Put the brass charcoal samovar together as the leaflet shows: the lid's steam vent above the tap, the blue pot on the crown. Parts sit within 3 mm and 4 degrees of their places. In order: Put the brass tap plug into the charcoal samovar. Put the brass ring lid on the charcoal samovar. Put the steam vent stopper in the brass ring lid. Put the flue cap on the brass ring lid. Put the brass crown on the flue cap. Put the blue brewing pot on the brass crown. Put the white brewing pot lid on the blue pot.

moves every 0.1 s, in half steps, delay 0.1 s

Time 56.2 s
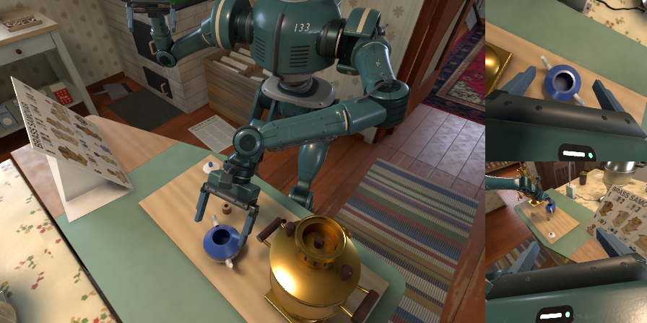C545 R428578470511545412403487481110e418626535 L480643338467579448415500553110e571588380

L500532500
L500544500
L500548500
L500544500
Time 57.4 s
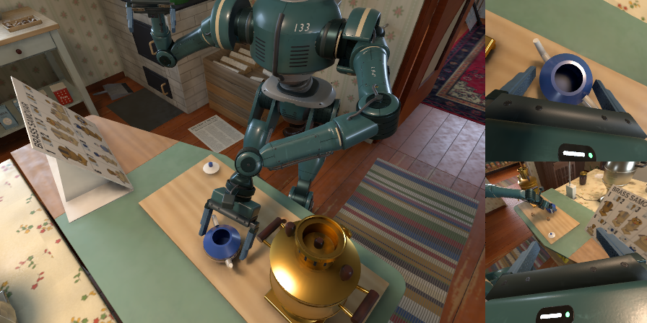C545 R428578470511545412403487481110e418626535 L480658338467579448416500554110e570597381

L500500500
hold
hold
hold
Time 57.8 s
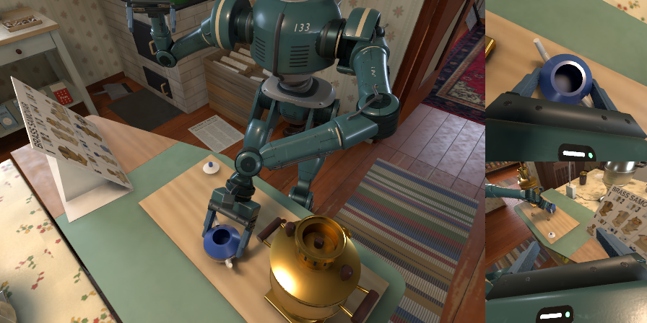C545 R428578470511545412403487481110e418626535 L480658338467579448416500554089e570597381

hold
L500502500499500499490
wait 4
L504478498500500500500
L505452497500498500500
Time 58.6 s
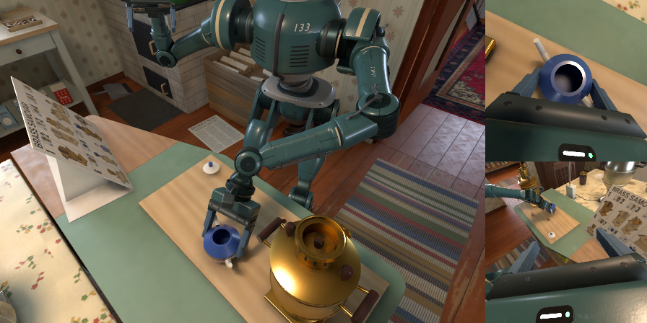C545 R428578470511545412403487481110e418626535 L480658338467579448416501554089e569597381

L507418493499494501500e510452495
L509400492499492501500
L514388491500490500500
L516386491500488500500
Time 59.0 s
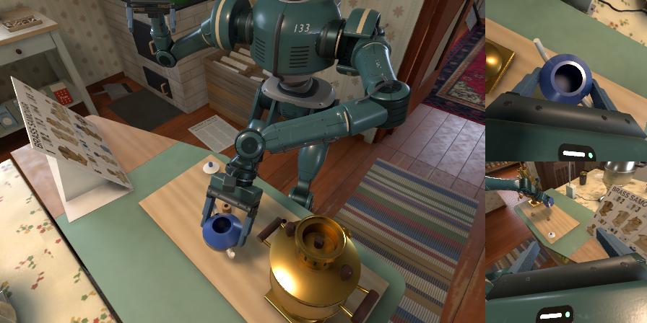C545 R428578470511545412403488481110e418626535 L482641336469579446414500550089e572589380

L516388488500486500500
L520390486500486500500
L527392481500486500500
L534396477500484500500
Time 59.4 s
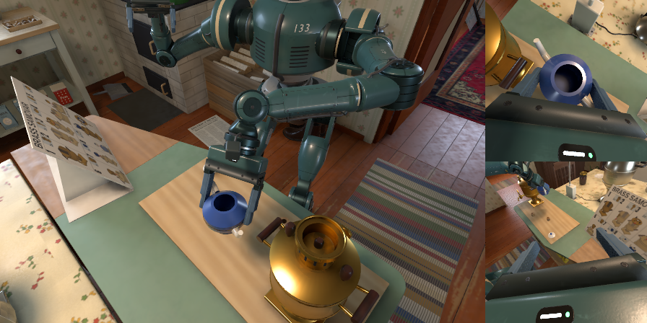C545 R428578470511545412403488481110e417626535 L486618334475579444409500542089e573578381

L542396471500484500500
L548404468500484500500
L557412460500484500500
L564420455499484499500e519462509
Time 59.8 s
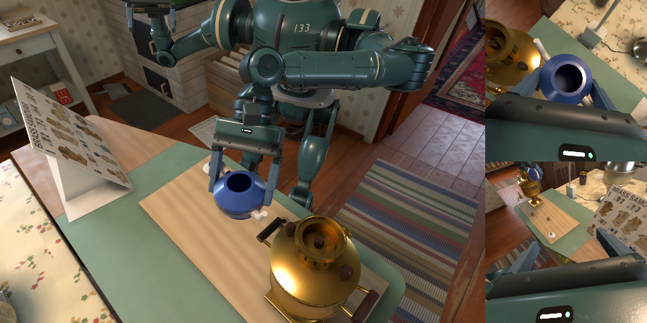C545 R428578470511545412403487481110e418626535 L495597327481579442405500531089e575569383

L569426452497486500500e523466507
L575432449499486501500e523472507
L582444444500486500500
L582462444500488500500
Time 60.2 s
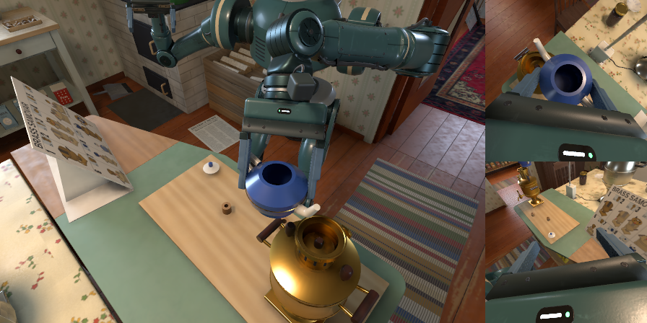C545 R428578470511545412403487481110e418626535 L510582317488579440402500521089e580562384

L568500454500492500500
L550536465499494499500
L530550478499496499500
L515540489
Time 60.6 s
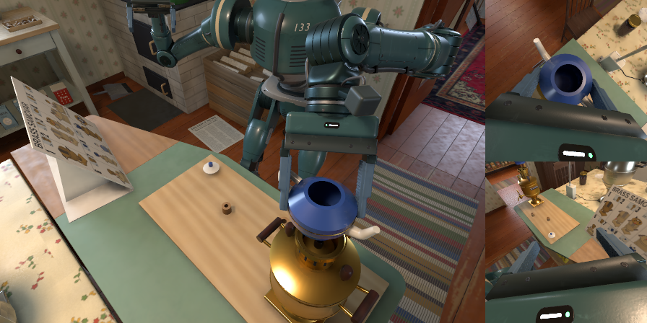C545 R428578470511545412403487481110e418626535 L523584308492579439401501515089e585563384

L505520497
hold
hold
L500500500
L500504500500498500500
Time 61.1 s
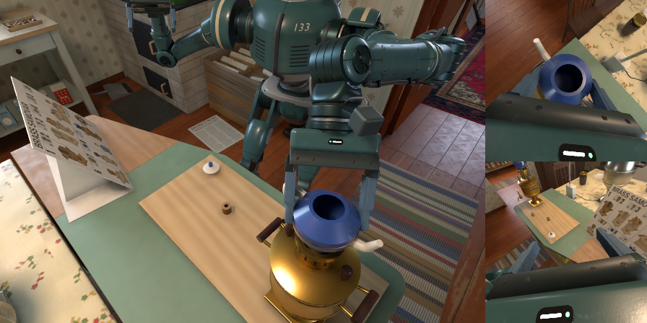C545 R428578470511545412403487481110e418626535 L525588307492579439401501515089e588566383

L500508500
L500508500501498501500
L501508501501498501500
L501510501
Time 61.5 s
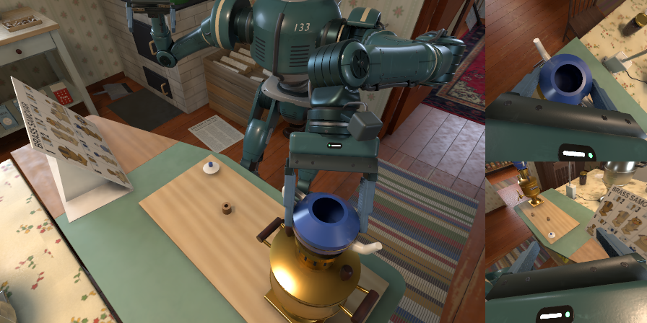C545 R428578470511545412403487481110e418626535 L525590307492579439401500513089e588566383

L500510500
L500508500
L500506500
L500504500
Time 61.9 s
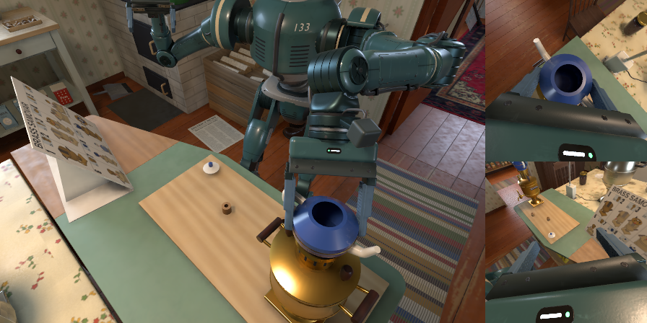C545 R428578470511545412403488481110e418626535 L525592307493579439401500513089e588567383

L499504501
hold
L501502501500500500521
L500502500
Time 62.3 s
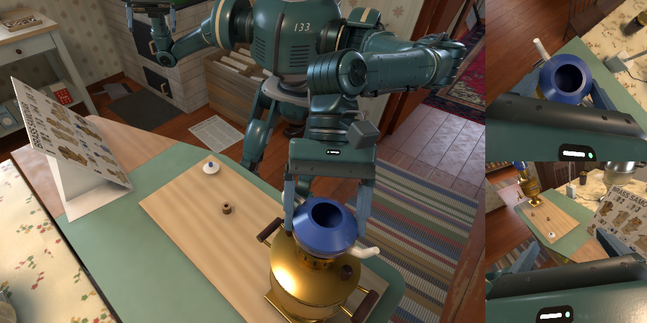C545 R428578470511545412403487481110e418626535 L525592307492579439401500513089e588568383

hold
hold
hold
hold
L500476500
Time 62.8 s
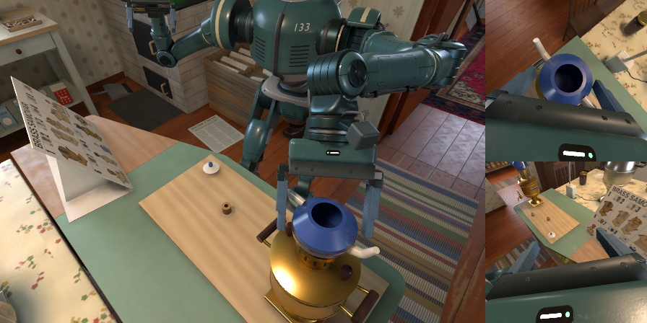C545 R428578470511545412403487481110e418626535 L525593307492579439401500513110e588568383

L500452503
L492430515
L485426529500502500460
L466442556500508500460
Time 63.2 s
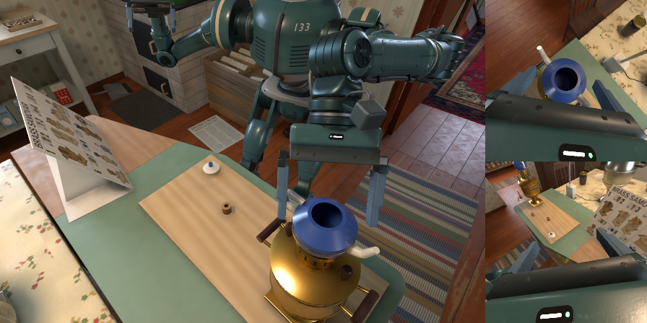C545 R428578470511545412403487481110e418626535 L524584308492579439401500513110e586564384

L452470581500514500460
L443494594501520499460
L445504595501524499460
L443512597501526501460
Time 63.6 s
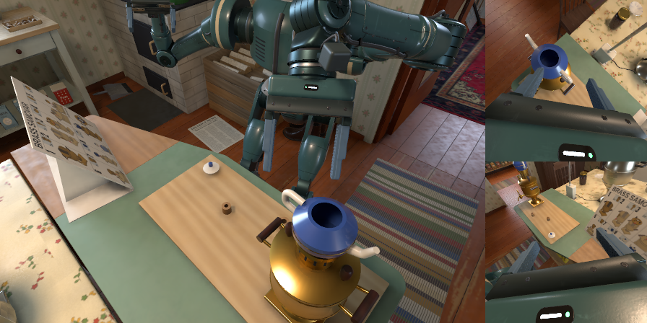C545 R428578470511545412403487481110e418626535 L515576323487579440402501522079e586560385

L445520595501526501464e504498501
L443528594503528500500
L443530594501530499500
L444534592501532499500
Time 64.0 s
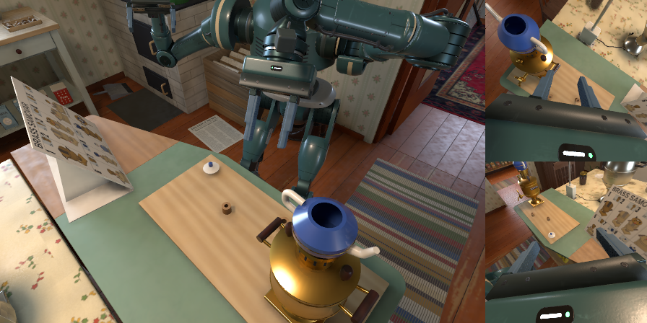C545 R428578470511545412403487481110e418626535 L503580343476579444408501540043e587560385

L446540591503532500500
L447546589503532500500
L448552585501532501500
L450560584500534500500
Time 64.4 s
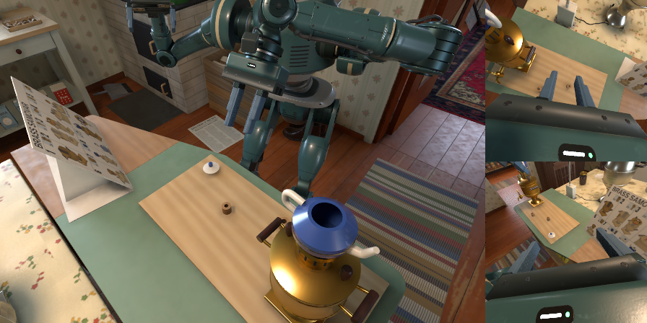C545 R428578470511545412403487481110e418626535 L492588362464580452420501560034e585562384

L455566578501532499500
L457572572501532499500e477524493
L460580569503532500500
L464586564500530500500
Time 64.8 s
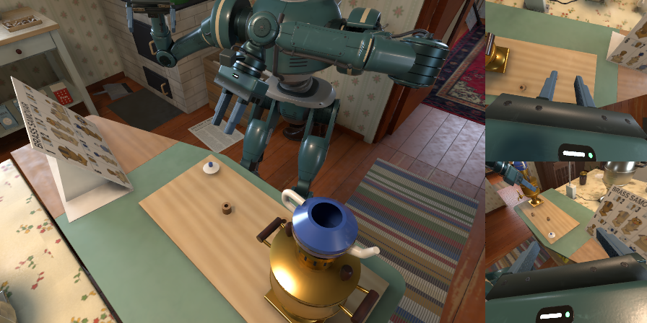C545 R428578470511545412403488481110e418626535 L482602379454580462436501577034e580567383

L467588561500530500500
L468590557501530499500
L469592556501528499500
L471594554500524500500e470548497
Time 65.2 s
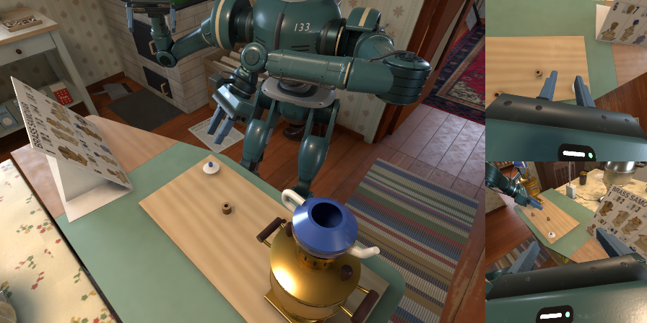C545 R428578470511545412403487481110e418626535 L475620392448581473455500589034e574576381

L472592553501522501500e470546500
L474588547501520501500e470544503
L477582541500516500500
L483564531
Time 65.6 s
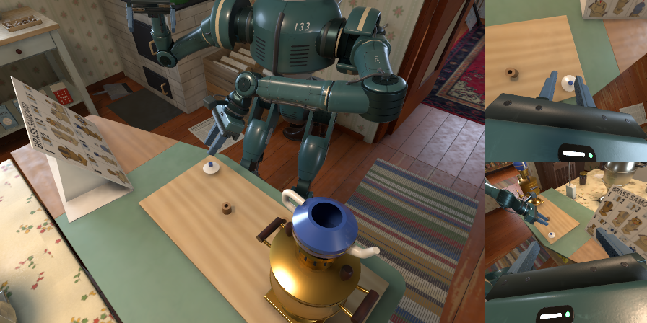C545 R428578470511546412403487481110e418626535 L469639403444581483470500595034e568586381

L490548520
L495526509
L499510501500500500500
hold
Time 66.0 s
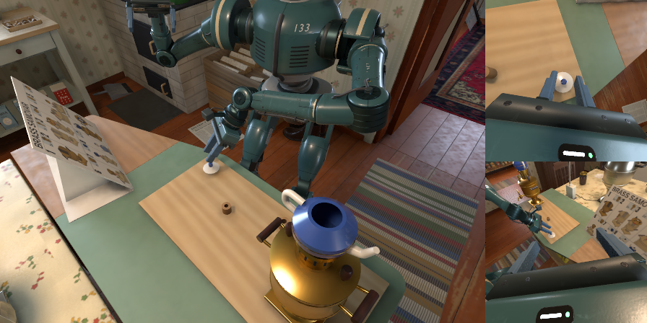C545 R428578470511545412403487481110e418626535 L466650408443581484474500596034e563593382

hold
L500514500
L500528500501502499500
L500534500
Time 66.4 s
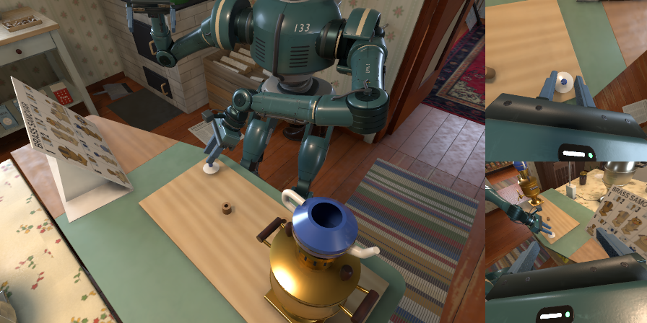C545 R428578470511545412403487481110e418626535 L466652408443581485474500597034e563594382

L501530499
L500526500
L500520500
L500512500
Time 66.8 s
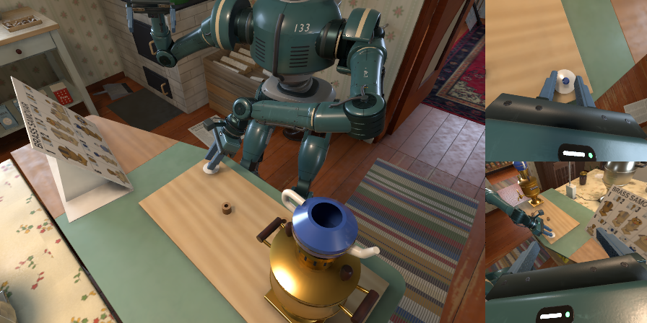C545 R428578470511545412403487481110e418626535 L466658408443581486475500597034e563598382

hold
hold
L500498500500500500474
hold
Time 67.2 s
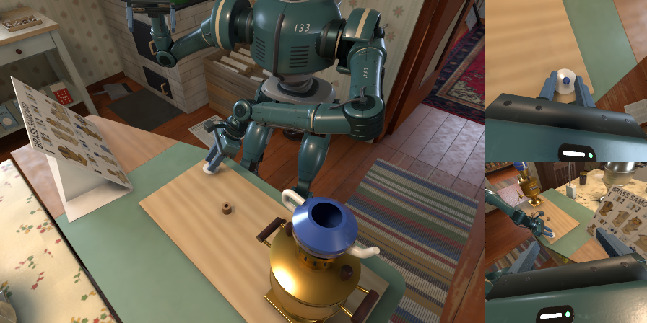C545 R428578470511545412403487481110e418626535 L466659408444581486475500597033e563599382

hold
hold
hold
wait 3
L504478493500498500500
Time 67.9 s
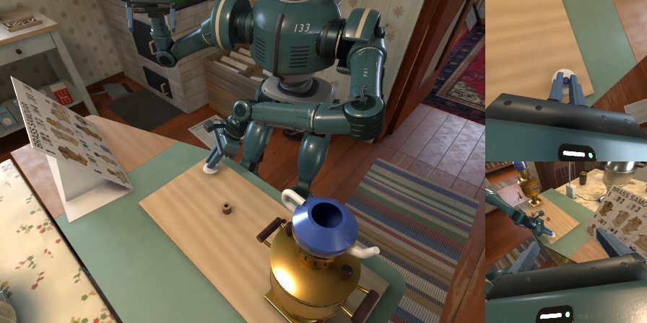C545 R428578470511545412403487481110e418626535 L466659408444581486475500597013e563598382

L508452485e514466494
L515424474500494500500e525446490
Re501502499 L521408465500490500500e532442491
L523402459500488500500e532446494
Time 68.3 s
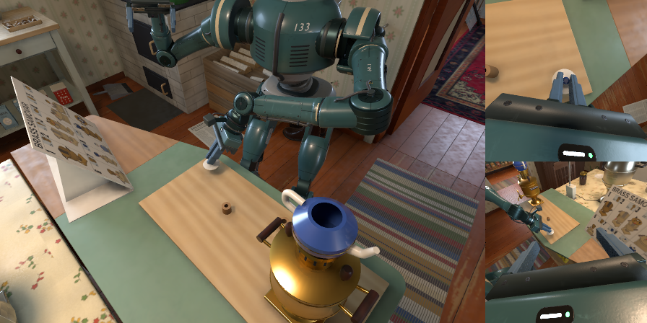C545 R428578470511545412403487481110e418626535 L468650404444581484472500596013e566592381

L524400458500486500500e532446497
L524400458500484500500e533444500
L524400455500484500500e530448503
L524400455500484500500e527448506
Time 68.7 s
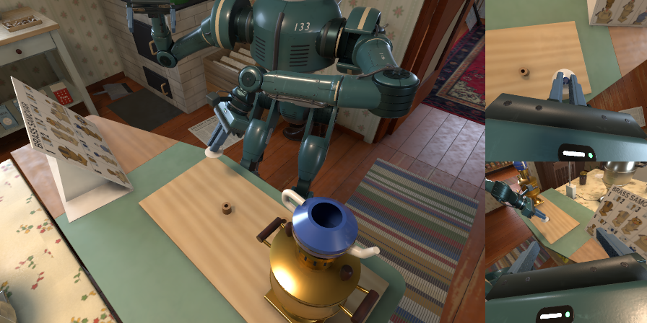C545 R428578470511545412403487481110e418626535 L473629396446581479463500593013e573581380

L526400453500482500500e526448507
L527402452500482500500
L529402446500480500500
L533408441500480500500
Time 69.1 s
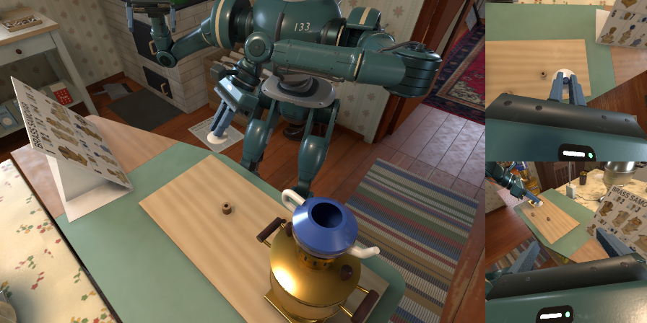C545 R428578470511545412403488481110e418626535 L478608386449581472452500588013e579570382

L535412437499480499500
L540418431499480499500
L541426427499480501500
L545434422499480501500
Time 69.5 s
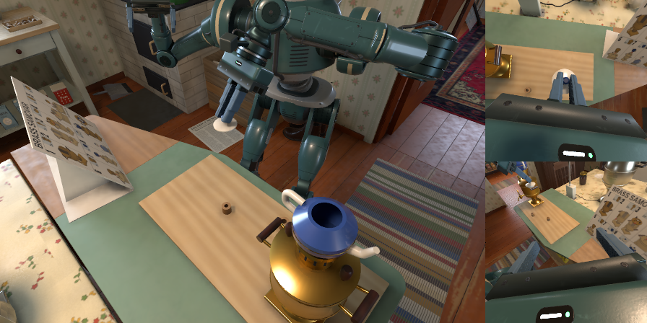C545 R428578470511545412403488481110e418626535 L486589373454581465439500579013e584563384

L548442417500480500500
L551448409500480500500
L553456408500482500500
L555464405499482499500
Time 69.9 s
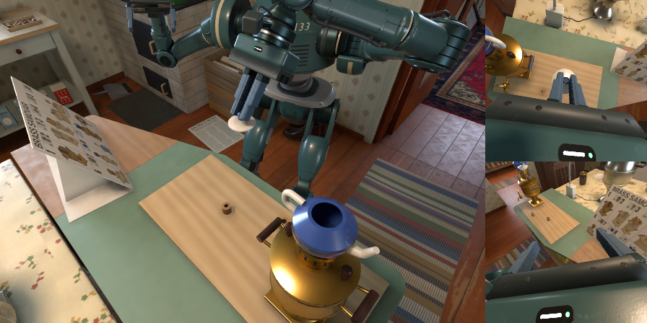C545 R428578470511545412403488481110e418626535 L496577355459581459429500570013e588560385

L555470405499482499500
L557480403497484500500
L558490402499484501500
L557502400500484500500
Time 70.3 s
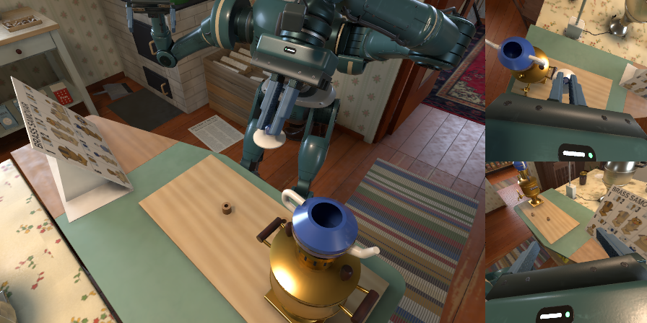C545 R428578470511545412403488481110e418626535 L507570335465581454421500561013e590559385

L554512403499486499500
L549518412499488499500
L544518427499492501500
L531518447499496501500
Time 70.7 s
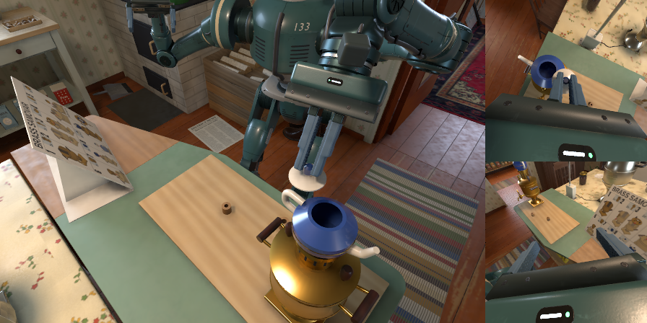C545 R428578470511545412403487481110e418626535 L519572315470581450415500553013e588561385

L521518465
L507510483499498499500
L502504494
hold
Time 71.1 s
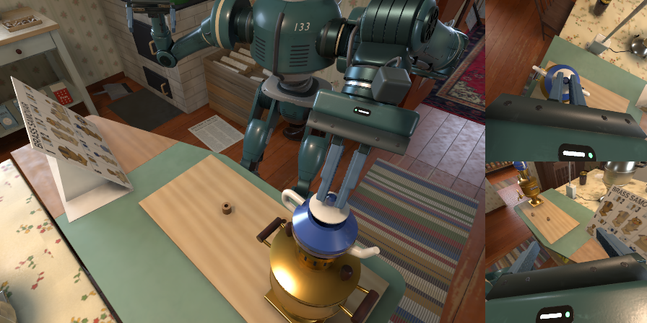C545 R428578470511545412403487481110e418626535 L524575307470581449414500551013e587563384

hold
hold
L501504501
L501508501
L500510500501500501500
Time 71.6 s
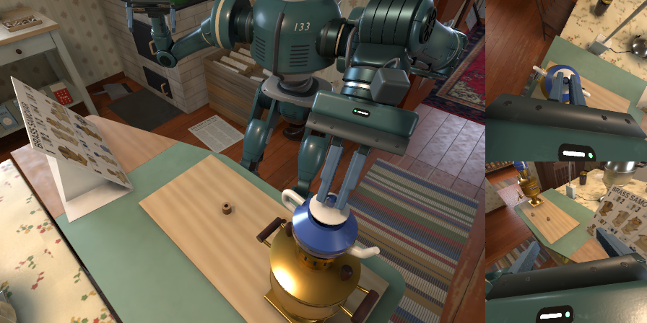C545 R428578470511545412403488481110e418626535 L524576307471581449414501551013e588563384

L500510500
L499510501
L500510500
L500508500
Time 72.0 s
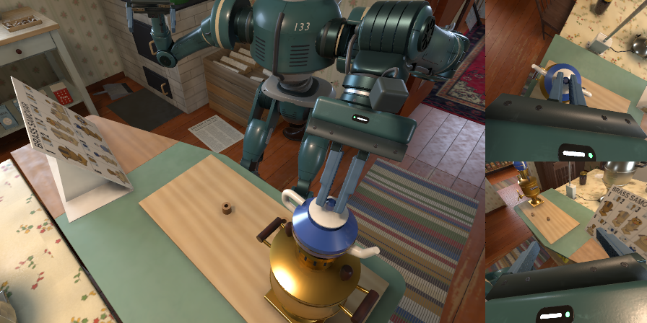C545 R428578470511545412403488481110e418626535 L524578307470581450414500550013e589564383

L500508500
L500506500
L500506500501500499500
hold
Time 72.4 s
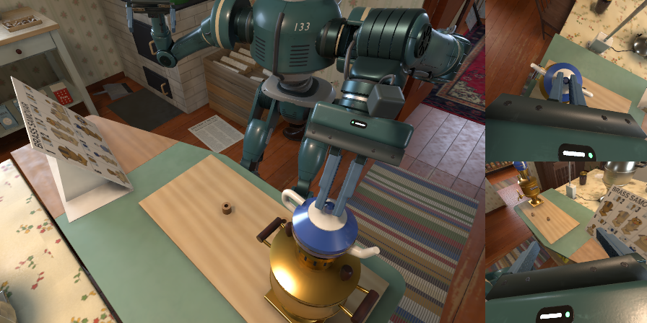C545 R428578470511545412403487481110e418626535 L524580307470581450414500551013e589565383

L500504500500500500522
hold
hold
hold
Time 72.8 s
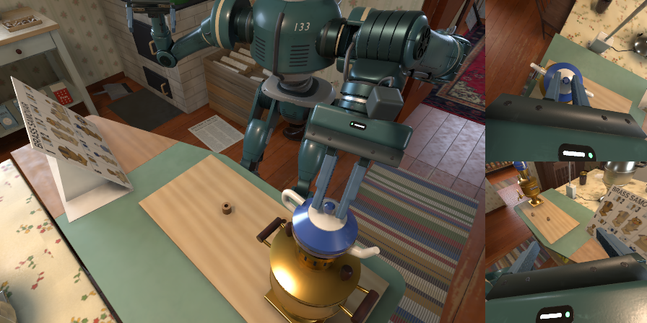C545 R428578470511545412403487481110e418626535 L524580307470581450414500551026e590565383

hold
hold
L500484500
L502466504500500500540
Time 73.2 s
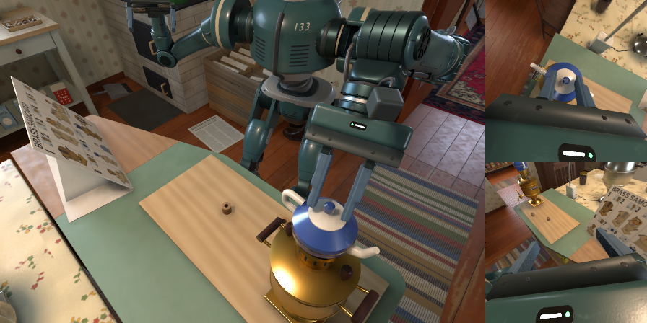C545 R428578470511545412403488481110e418626535 L524580307471581450414500551035e590565383

L510450522500500500540e506470511
L522446541500500500540
L536450556500500500540
L541458566500500500540
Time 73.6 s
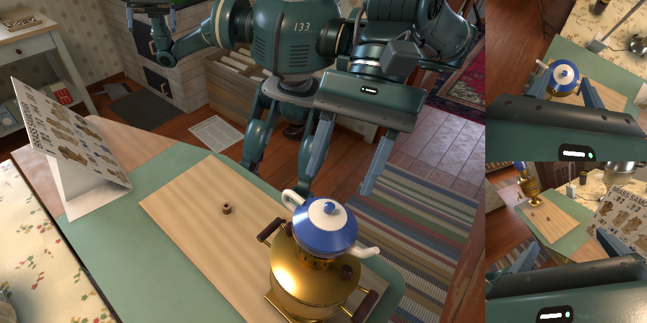C545 R428578470511545412403488481110e418626535 L527570313471581450414500550063e591561385

L542462570500500500540
L541466568501500499534
L533472556
L524480540
